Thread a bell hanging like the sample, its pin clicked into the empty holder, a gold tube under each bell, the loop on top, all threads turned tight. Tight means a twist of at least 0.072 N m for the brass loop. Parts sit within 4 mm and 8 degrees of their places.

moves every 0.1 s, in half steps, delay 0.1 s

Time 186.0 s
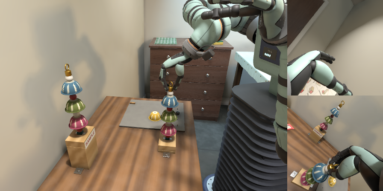C526 R520559386500600500405500530009t511528605i521551606m505549604e550507454 L525500326402499520518534592081t513510603i518411604m503410605e593579338

R502496503500458500500t501498500i500502499m500503500
R503498505500432500500t501497500i500503500m500504500
R503498505499414498500t501496500i500505499m500505500
R500498504499406498500i499503500
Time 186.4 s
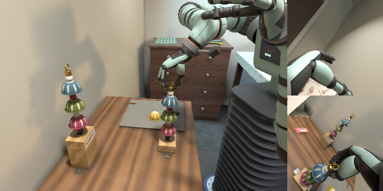C526 R521559386501600500401501484016t512525605i521554606m505553604e545514465 L525500326402499520518534592081t513510603i518411604m503410605e593579338

R500498504500402500500
R499498503498402501500
R501498502497402499500m501501501
R499498503499402498500
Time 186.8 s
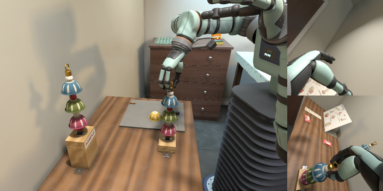C526 R520559386500600501438501421020t512523605i520556606m505556605e544525478 L525500326402500520518534592081t513510603i518411604m503410605e593579338

R499498503499402498500e503546498
R500498500497402499500
R500498500497402499500
R500498500500402500500
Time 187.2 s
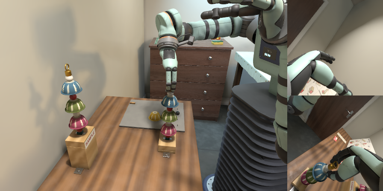C526 R520559387500600501508500400020t512523605i520556606m506556605e544532474 L524500326402500520518534592081t513510603i518411604m503410605e593579338

R502496499498412501500
R503496501498428501500
R503496501500448500500t501506500i500494500m500494500
R503498501501468502500
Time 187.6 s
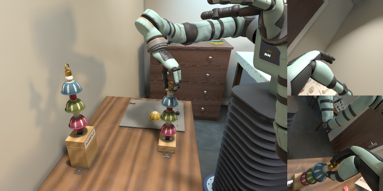C526 R520559386501600499559499419019t512524605i520555606m506555606e547529460 L524500326402499520518534592081t513510603i518411604m503410605e593579338

R504498502501488502500i500494500m500494500
R505496504501506502500t500505500i500494500m500494500
R503496505500528500500t500500499i500499500m500494500
R502498503500550500500t500502499i500497499m500498499
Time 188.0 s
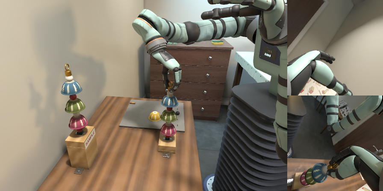C526 R520559386500600500556500417010t512527605i521550606m506549606e546530461 L525500326402499520518534592081t513510603i518411604m503410605e593579338

R502498503500570500500t501507498i499496498m499498498
R503496505500588500500t502512497i499495498m499497498
R505496504500600500500t502514496i498493498m499496498
R506496503500602500500
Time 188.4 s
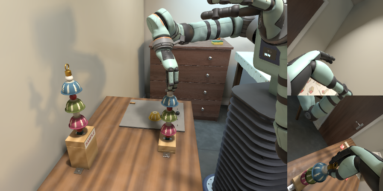C526 R520559387500600501496501400007t512529604i521550606m505547605e544531476 L524500326402499520518534592081t513510603i518411604m503410605e593579338

R505496501498602501500t503511497e498470524
R504496500498602501500i498491497
R504496500498602501500
R504496500500602500500
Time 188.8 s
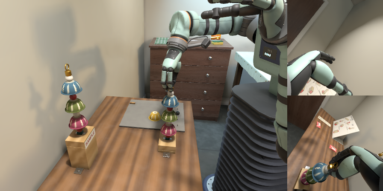C526 R520559387501600500428501431006t512529604i520550606m505547605e544522477 L525500326402499520518534592081t513510603i518411604m503410605e594579338

R504496500500602500500
R503496501501602502500
R503496501503598501500
R503496501503592501500
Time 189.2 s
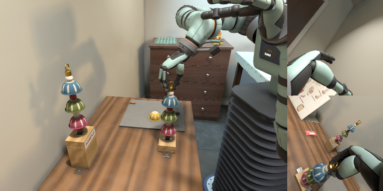C526 R521559386501600499400501500006t512529604i520550606m505546604e547511462 L525500326402499520518534592081t513510603i518411604m503410605e594579338

R504494500503574501500
R503494501503550501500
R503496501501526502500
hold
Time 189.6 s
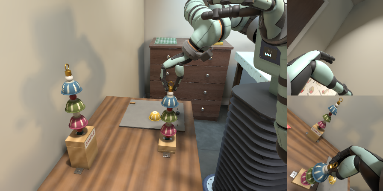C526 R521559386500600500408500539006t512529604i520550606m505546605e551505451 L524500326402499520518534592081t513510603i518411604m503410605e594579338

R502494503500502500500i498491497m500499500
hold
hold
R504496502
R504496502500502500500t502505498i499495498
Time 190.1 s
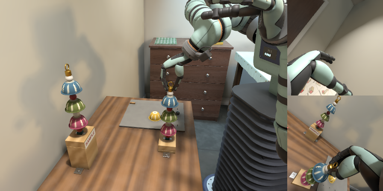C526 R521559386500600500408500540007t512529604i520550606m505547605e551505451 L524500326402499520518534592081t513510603i518411604m503410605e594579338

R502496503500506500500t500499500i500499500m500500499
R502496503500498500500i500501500m500501500
R504496502500482500500t500499500i500502500m500502500
R504496502500456500500t500498500i500502500m500503501
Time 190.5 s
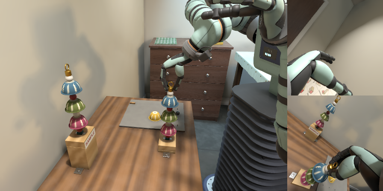C526 R521559386500600500407500536010t511528605i520552606m505548605e551505452 L525500326402499520518534592081t513510603i518411604m503410605e594579338

R502498503499428498500t500497500i500503500m500504500
R500498504499410498500t501495500i499505499m500508500
R501498506500402500500
R500498504498398501500i500502499m500504500
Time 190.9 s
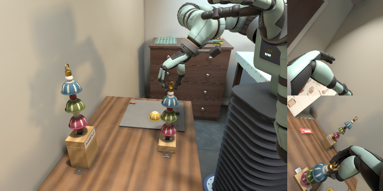C526 R521559386500600501404501474019t512523605i520556605m505555605e545515467 L524500326402499520518534592081t513510603i518411604m503410605e594579338

R501498502497398499500t501499500
R501498502499398498500i500499500
R499498503499398498500i500499500
R499498503497398499500
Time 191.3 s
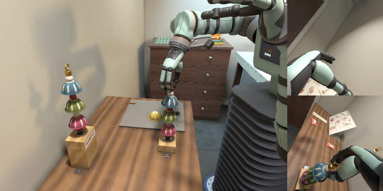C526 R520559386500600502441501419021t513522605i520557605m505556605e544523477 L525500326402500520518534592081t513510603i518411604m503410605e594579338

R501498502497396499500
R500498500499396498500
R500496500499398498500
R502496499497408499500
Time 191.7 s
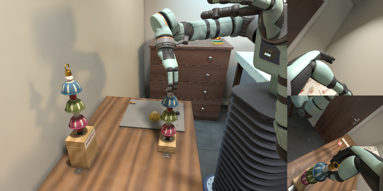C526 R520559386501600501524501403021t513522605i520556605m505556605e545531471 L524500326402500520518534592081t513510603i518411604m503410605e594579338

R502496499498424501500
R504498500501446502500t500505500i500496500m501495500
R504498500501468502500
Rt500505500i500496500
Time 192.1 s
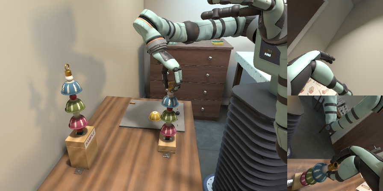C526 R520559386501600500561500421017t513524605i520554605m505554605e547529460 L524500326402499520518534592081t513510603i518411604m503410605e594579338

R503496505500504500500t500505500i500495500m500495500
R503496505500526500500t500505500i500495500m500495500
R503496505501550502500t500500499i499500500m500495500
R503498505501572502500t501504498i499499499m500499499
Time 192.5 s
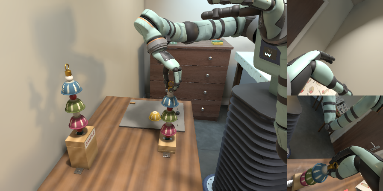C526 R520559386500600500547501412010t512527605i520550606m506549606e546530464 L524500326402499520518534592081t513510603i518411604m503410605e594579338

R503498505500590500500t501509497i499497499m499498498
R503496505499598498500t502513496i500495498m499497497
R504496502498602501500i499494498e496482546
R505496501498602501500i499493498m500498499
